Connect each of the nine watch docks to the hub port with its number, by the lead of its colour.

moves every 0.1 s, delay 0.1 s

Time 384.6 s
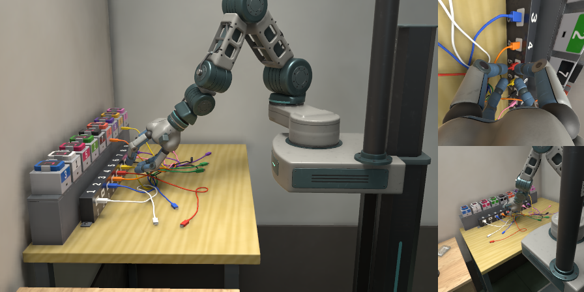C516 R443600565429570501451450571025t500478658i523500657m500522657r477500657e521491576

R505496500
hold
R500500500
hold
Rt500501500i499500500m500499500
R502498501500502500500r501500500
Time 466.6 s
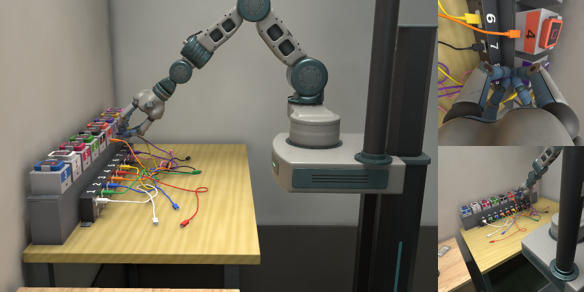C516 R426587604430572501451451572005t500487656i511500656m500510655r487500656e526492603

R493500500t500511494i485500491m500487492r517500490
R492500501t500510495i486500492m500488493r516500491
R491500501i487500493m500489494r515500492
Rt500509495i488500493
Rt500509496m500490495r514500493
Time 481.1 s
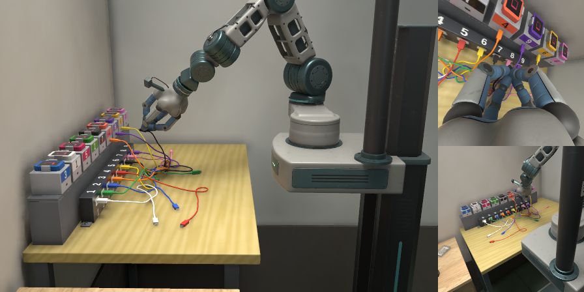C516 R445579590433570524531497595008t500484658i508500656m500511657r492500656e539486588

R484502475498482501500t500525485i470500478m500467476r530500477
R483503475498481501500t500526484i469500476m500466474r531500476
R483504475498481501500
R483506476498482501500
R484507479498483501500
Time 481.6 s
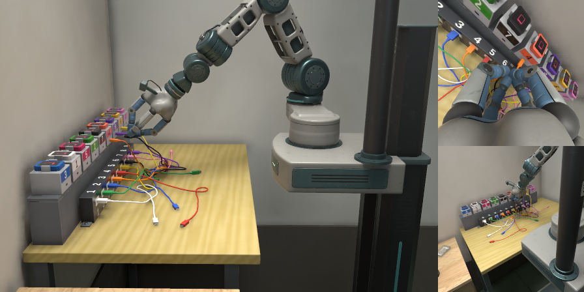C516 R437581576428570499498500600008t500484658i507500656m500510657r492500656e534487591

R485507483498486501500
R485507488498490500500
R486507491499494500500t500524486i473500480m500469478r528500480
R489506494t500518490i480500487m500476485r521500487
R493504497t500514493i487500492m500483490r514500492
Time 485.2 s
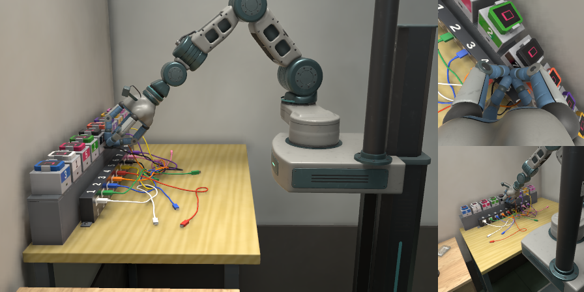C516 R424585569432570480477505597017t500481657i516500656m500517656r485500656e522492594

R503499497514492501500t500496501
R502499496514492502500t500499500i506500502r498500501e503500492
R503500496514493502500e503500491
R503501496515493501500i504500502e502500490
R502503495515493501500i501500501
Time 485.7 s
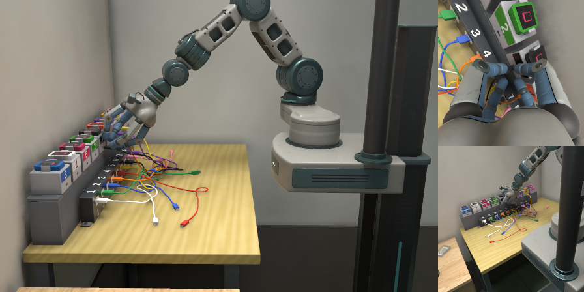C516 R426585567432572489464480591026t500477657i523500658m500522657r477500658e523491590

R501503496514493502500i499500500
R501503496514492502500
R500503497514492501500
R500503497514493501500
R500503498514493501500
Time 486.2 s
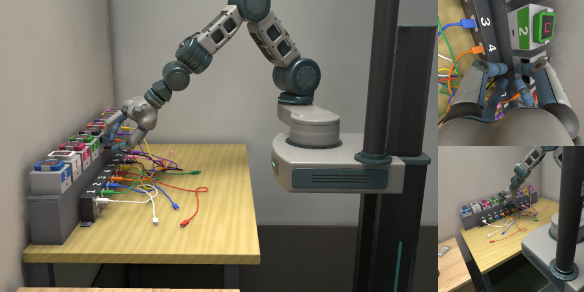C516 R426587566430572498453457577026t500477657i523500658m500522657r477500658e522492585

R500502499509496501500
hold
hold
R500500500500500500500
Rt500505500i494500499m500496500r506500499
R501500500500499500500
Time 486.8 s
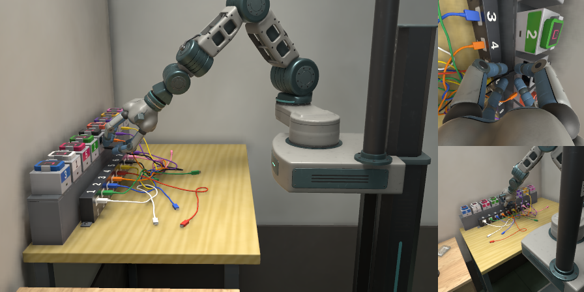C516 R426587565430571501451450571025t500478657i522500658m500522657r478500658e521492583

R502501501500498500500t500505500i494500500m500496500r506500500
Rt500505500i495500500m500495500r505500500
Rt500505500i496500500m500495500r504500500
Rt500502500i499500500m500498500r501500500
Rt500507496i490500495m500491495r511500495
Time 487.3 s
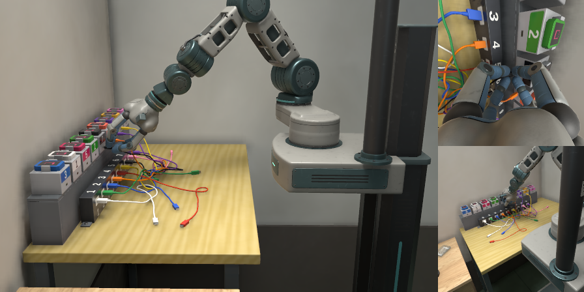C516 R426588566430571500449450570011t500485658i515500657m500515657r485500658e521492584

R498498500500501500500t500513493i481500490m500483490r520500489
R496497499500502500500i481500490m500483490r520500489
R495497499i484500491m500487493r518500490
R494498500t500510495i486500492m500490495r517500491
R493499500r516500491
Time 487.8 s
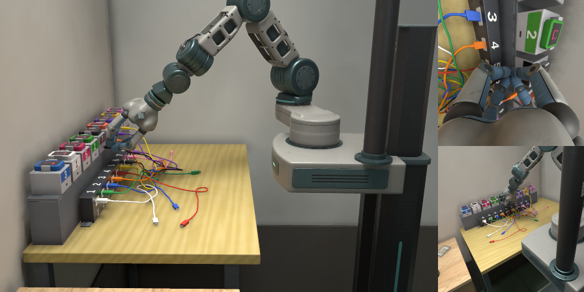C516 R426587565430572501450450571003t500487656i511500656m500509654r487500657e521492583

R492500500t500509495i487500493m500491495r515500492
R491500500i488500493m500492495
R491500501t500508496i488500494m500492496r514500493
R492500501
Rt500509496i488500493r515500492
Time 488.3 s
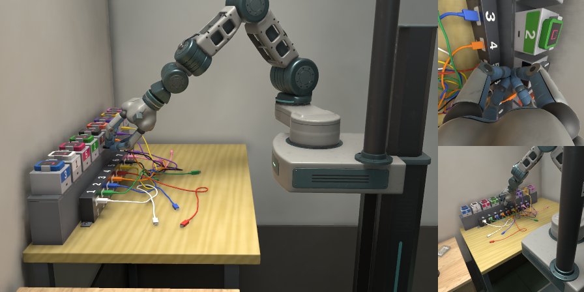C516 R425587565430572501450450571004t500487656i511500656m500509654r487500657e520492583

hold
hold
R497500500i489500494r514500493
R501500500t500508496m500493496
Rt500504498i494500496m500497498r509500495
Rt500497500i504500500m500506501r499500499
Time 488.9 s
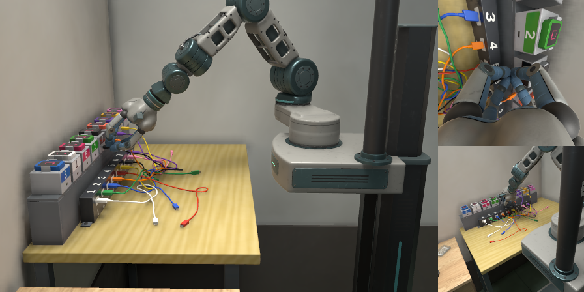C516 R425587565430571501451450571004t500487657i511500656m500510655r487500657e521492583

R500500500t500492501i511500501m500512503r492500500
Rt500491501m500512503r491500501
Rt500492501r491500501
Rt500497501r496500501
Rt500499500r499500500
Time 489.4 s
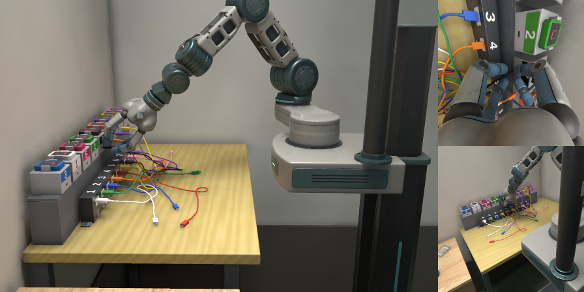C516 R425587565430571501451450571026t500477658i522500657m500522658r477500658e521492583

Rt500501500
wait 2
R501500500
R501499500
R503497500
R506495500
R510491499
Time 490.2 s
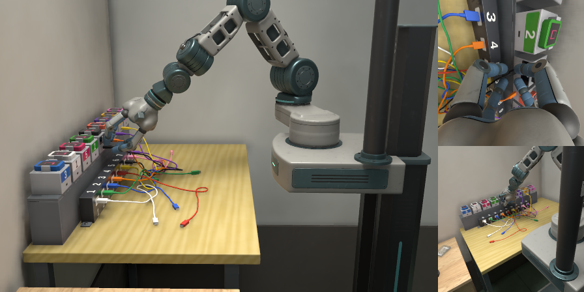C516 R427586565430571501451450571026t500477658i522500657m500522658r477500658e522491583

R513489499
R516488500
R516488500
R513489500
R510492499
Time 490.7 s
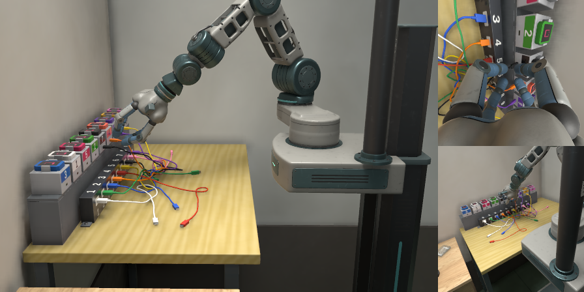C516 R434580565429571501451450571026t500478658i522500657m500522658r477500658e530487585

hold
R502499500
hold
hold
R503500501499503500500t500506500i496500500m500495500r505500500
R507500502499506499500
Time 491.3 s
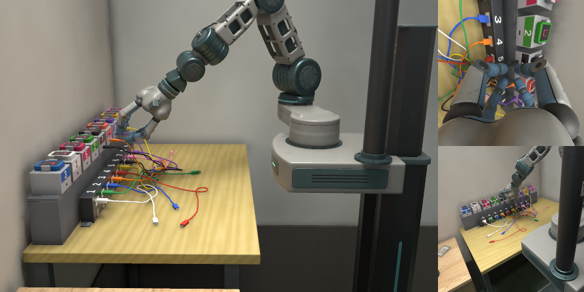C516 R436579565430571501451450571026t500478658i522500657m500522658r477500658e532486586

R510500506498509498500t500506500m500495500r505500500
R512501511498512498500i496500501m500496500r504500500
R514502517497516498500t500504498i495500498m500494497r506500497
R514502522496518497500t500501500i497500500m500498500r502500500
R512503525496518497500i499500500
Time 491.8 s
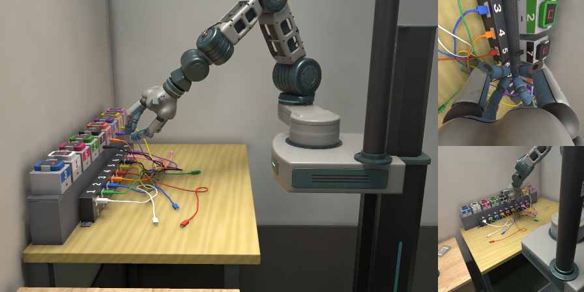C516 R442579571434574513466455583010t500485657i516500657m500515657r485500657e534485585

R511504528496518497500
R510504528496519498500e503503502
R510504529496519498500
R510504529496518498500
R508504530496518499500
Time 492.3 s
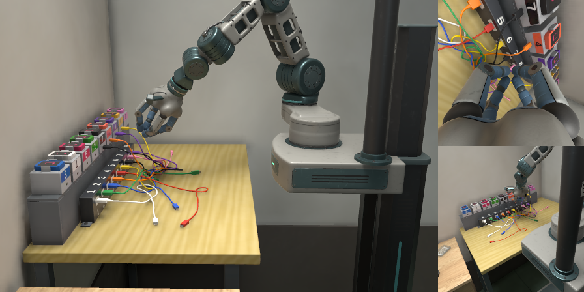C516 R448581587444578528494463593011t500485658i516500657m500515658r484500658e535486587

R508505530496519499500
R508506530496519499500
R507506530496518500500
R507506530495518500500
R507506530495518500500
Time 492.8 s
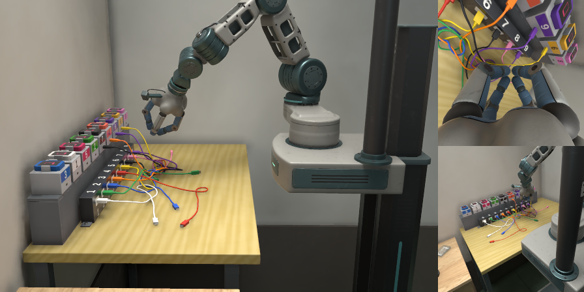C516 R452584603456581538525470592011t500485658i516500657m500515658r484500658e533487590

R506507529496518500500
R506507529496518501500
R506507528496518502500
R506508528495518502500
R505509527495518501500
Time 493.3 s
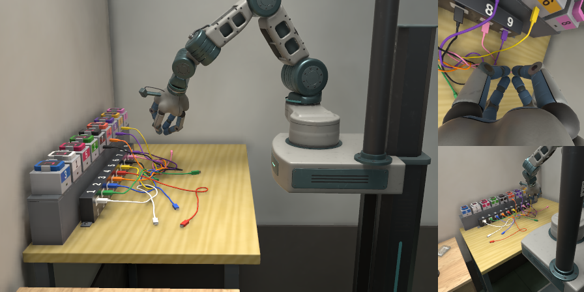C516 R456588618469584544555479581011t500485658i516500657m500515658r484500658e529489594

R504509526496518502500e492511508
R504510525496518502500
R504511524496518503500
R502512522497518503500t500498500i502500500m500502500r498500500
R502512518497517503500
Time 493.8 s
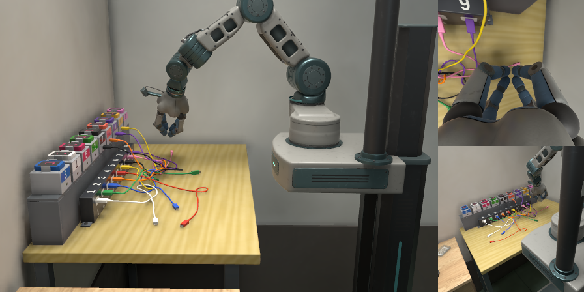C516 R458594632481587545580487559011t500485658i516500657m500515658r484500658e524494599

R502512514497516503500
R501512510498513502500
R499511506499510502500
R500508503499506501500
R500505501499503501500
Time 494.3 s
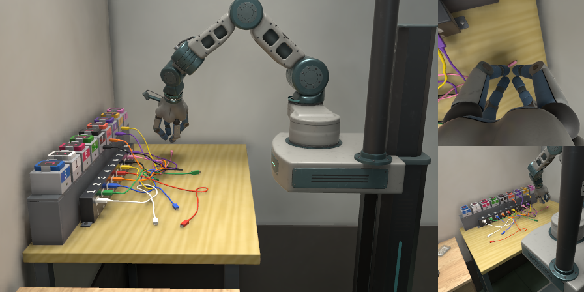C516 R458600638488588545592492538015t500483658i518500658m500517658r482500658e519498601

R500502500
R500500499500501500500
hold
R500500500
hold
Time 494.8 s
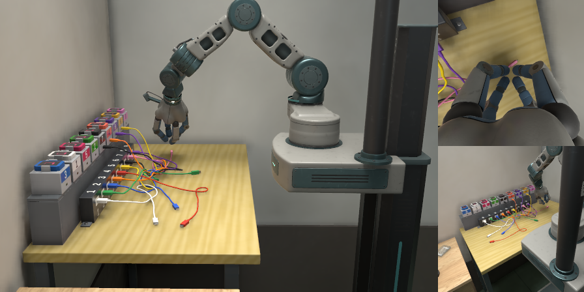C516 R458601638489589545593493536015t500483658i518500658m500517658r482500658e519499601

hold
R500502504502500500500
R500504508504500500500
R502508512509500501500
R504511514513499501500
R505513511513499501500
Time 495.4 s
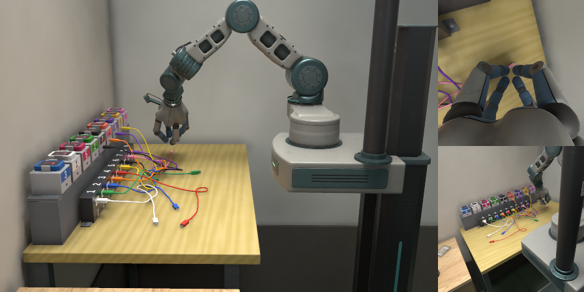C516 R459603642488584553593491536015t500483658i518500658m500517658r482500658e516502599

R506513509512499501500
R506513507509500501500
R504512504506500501500
R503511503
R502509502
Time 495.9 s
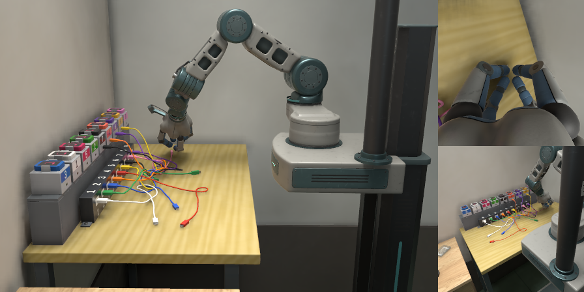C516 R461610647486574566593487535015t500483658i518500658m500517658r482500658e511508596

R501506501501500500500
R500503500
R499503499
R499503500
R499503500
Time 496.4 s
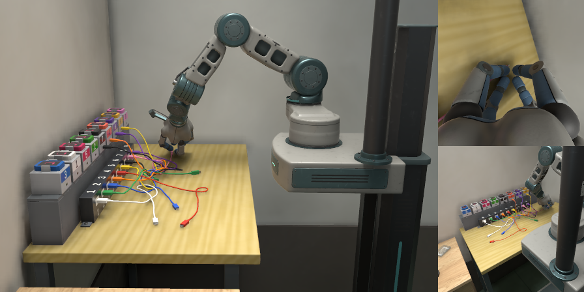C516 R461612647486573566593486534015t500484657i518500658m500517658r482500658e510510596

R498502500
R497502500t500498501
R496503500t500497501
R495503500t500496501
R495503500t500495501
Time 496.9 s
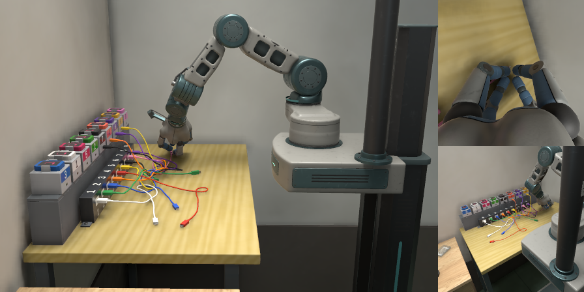C516 R460612647486573567593487534014t500484657i518500658m500517658r482500658e509511595

R496503500
R497502499
hold
Rt500501500
Rt500502500
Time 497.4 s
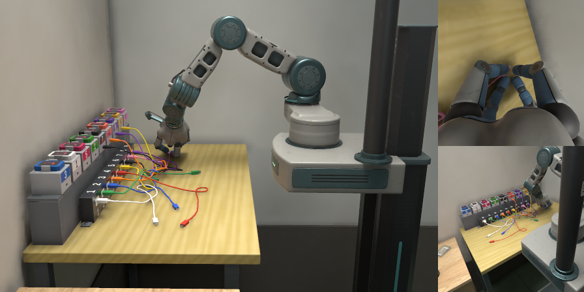C516 R458614647486574566593486534017t500481658i518500658m500517658r483500657e507512595

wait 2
R499501500t500501500r498500501
R499502500t500506500i495500500m500494500r504500501
R499503500
R499503500t500501500i495500500r504500501
R500504500i495500500m500494500r506500500
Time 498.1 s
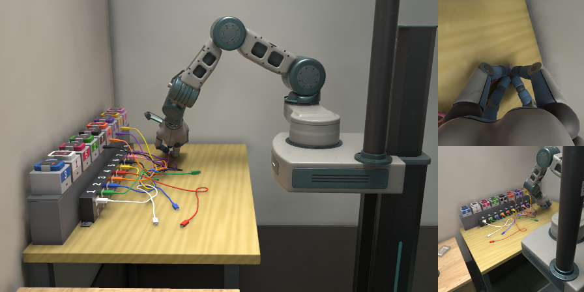C516 R458614646486573566593487534009t500484659i514500658m500512658r486500658e507512595

R499505501i495500500m500494500r507500499
R499505500i494500500m500494499r507500499
Ri493500499r507500498
R499504501t500510495i486500492m500485491r516500491
R499502501t500518490i474500481m500472481r528500481
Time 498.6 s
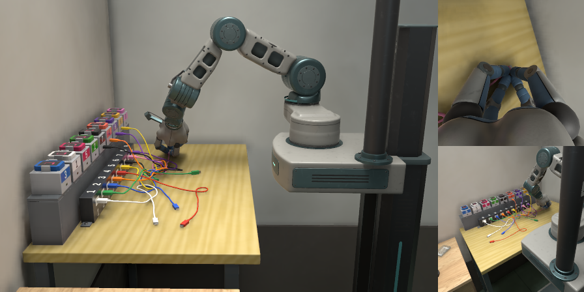C516 R458614646486573566593487534008t500484658i510500659m500510659r489500659e507512595

R500498501t500525485i466500472m500464472r536500472
R500493502
R500488503t500523486i471500478m500468476r531500477
R500485503t500517491i479500486m500476484r523500485
R500483505t500513493i486500491m500482489r517500490
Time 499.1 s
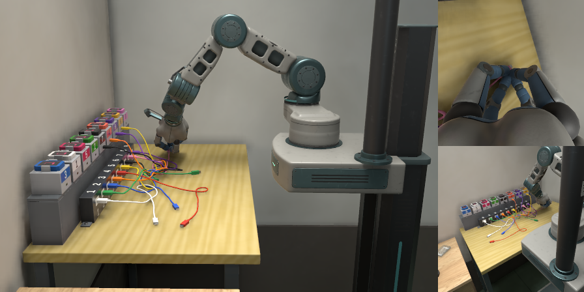C516 R457610647486574566593486534007t500483658i508500657m500509658r491500657e509509596

R500484506
R500488505r517500490
R499492503
R499496502
hold
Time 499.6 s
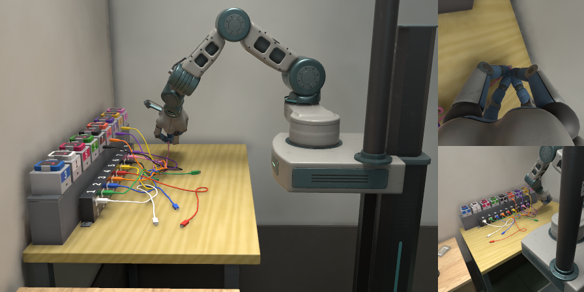C516 R457604649486574566593486534007t500483658i509500657m500510658r491500658e511506597

hold
hold
R500494501500498500500
R499488501500495501500e514494502
R498482502500490502500
R496478503500487502500
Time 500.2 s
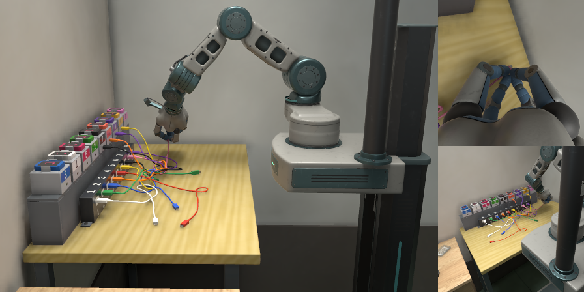C516 R457601650482573565591487539007t500483658i509500657m500510658r491500658e516503598

R494478503500484502500t500514493i483500490m500480488r519500489
R492480502500482502500t500513494i485500491m500482489r517500490
R492483501499481502500t500515492i481500488m500478486r520500487
R491485501499481502500t500517490i478500485m500475483r524500484
R490487501499481502500t500520489i475500483m500472481r527500482
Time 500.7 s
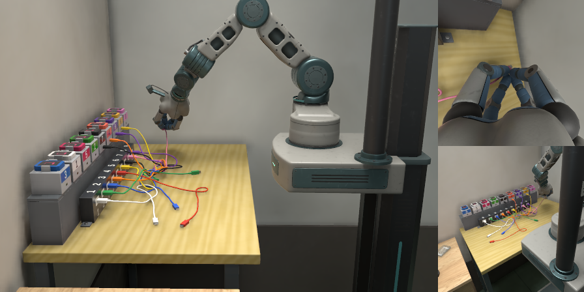C516 R452590650461573556575490565007t500483658i509500657m500510658r491500657e529494604

R490489500499481502500t500522487i472500480m500469478r530500479
R490490500499481502500t500524486i470500477m500466475r532500476
R490492499499481502500t500525484i469500475m500465473r534500474
R490493499498481502500
R489494498498481502500i469500476
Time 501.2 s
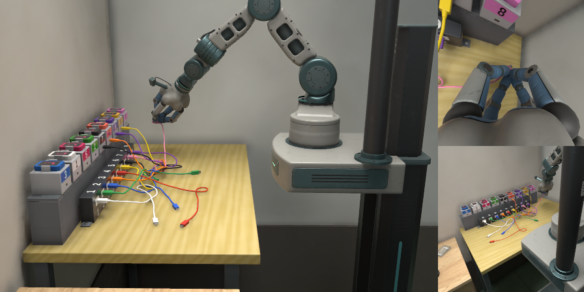C516 R447586650443572540552493585007t500483658i508500656m500509658r491500657e536491609

R489495498498481502500
R489496498498481502500
R489497498498481502500
R488498498497481502500
R487500497497481501500
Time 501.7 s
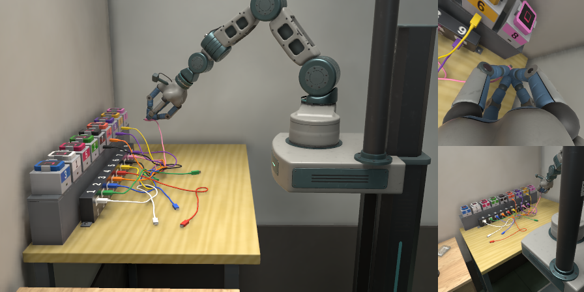C516 R440583647430571514517497599007t500483658i508500656m500509658r491500657e539493619

R487500497497481501500
R487502498498483501500t500523486i472500479m500468476r530500477
R488503499498486501500t500524486i471500478m500466475r532500476e489518519
R486505498498490500500t500523486i472500479m500468476r530500477e489517513
R487505499499493500500t500517490i480500486m500475484r523500485
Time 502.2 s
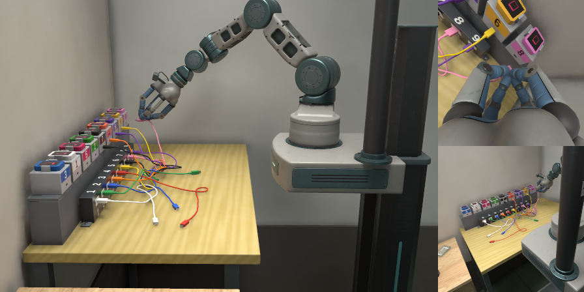C516 R433583645429570490487501599007t500483658i508500656m500509658r491500657e534501629

R489505499t500513493i486500491m500482489r516500490
R492504500
R496502500
Ri485500491
hold
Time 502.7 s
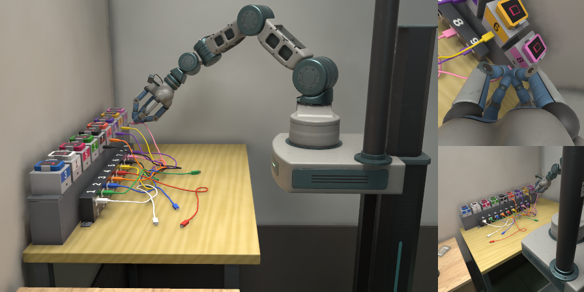C516 R429585645429570487483501598007t500483658i508500657m500510658r491500657e530503630

hold
R497500500496498501500
R493500501493497501500
R493501502t500514493i484500490m500480488r518500489
R495500501t500513493i485500491m500481489r517500490
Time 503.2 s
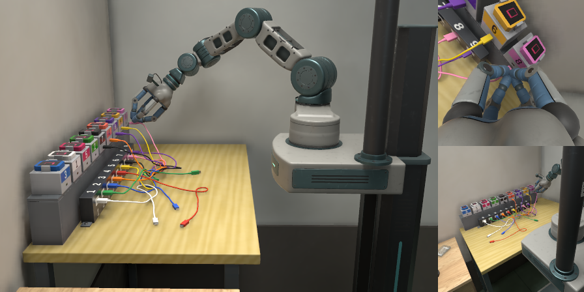C516 R427585645429568481480507598007t500483658i508500656m500510658r491500657e528506633

R497499499
R497500500
R496500500
R495499500t500515492i482500489m500478486r520500488
R496499500500500501500t500517491i479500486m500475484r524500485
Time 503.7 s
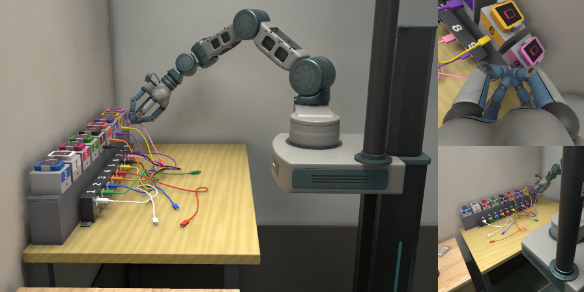C516 R426585645430568480480507598007t500483658i508500656m500510658r491500657e527506633

Rt500520489i476500483m500471480r527500482
Rt500522487i473500480m500468477r529500479
R498500501t500524485i470500477m500466474r532500476
Rt500525485i469500477m500464473r533500475
hold
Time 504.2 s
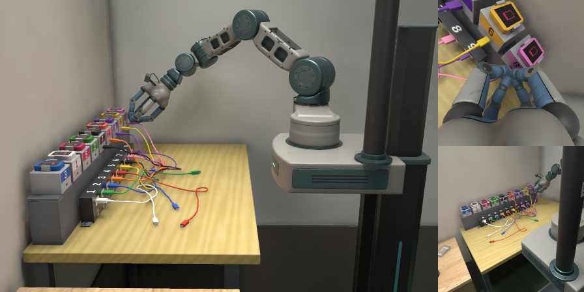C516 R426585645429568480479508598007t500483658i507500656m500510658r492500657e527507634

hold
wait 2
R501500500
R503500500
R505500500t500523486i472500479m500467476r530500478
R506500500t500517491i480500487m500475484r522500486
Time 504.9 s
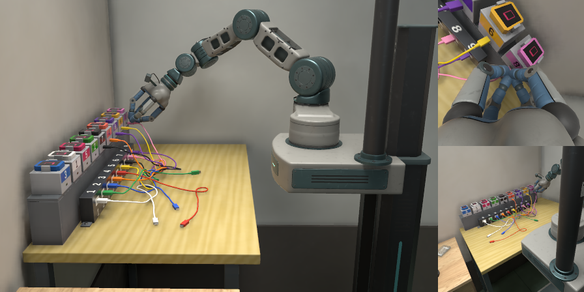C516 R426585645429568480480507598007t500483658i507500656m500510658r492500657e527506633

R506500500t500513494i487500492m500482489r515500491
R505500500
Rm500481489
hold
R500500500
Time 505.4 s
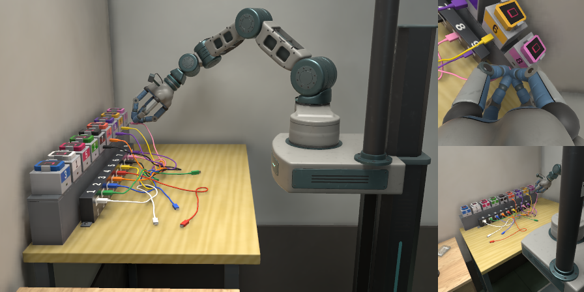C516 R429585645429568480480507598008t500484658i508500656m500511658r491500657e529505633

hold
hold
hold
R498499500500496499500
R495499500500493499500
